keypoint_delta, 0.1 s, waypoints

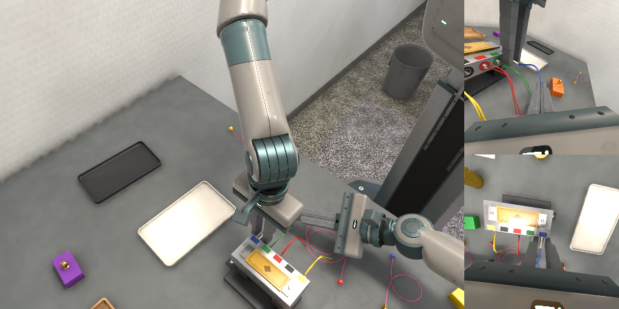R 64 715 367, 0 100 0, -73 0 69, 18. L 137 747 436, -83 37 41, 24 -44 87, 0. Base. Camera 797, 0 77 63, 100 0 0

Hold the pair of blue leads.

R500501500503499497496499503 L501500500499500500499500500 B500501500
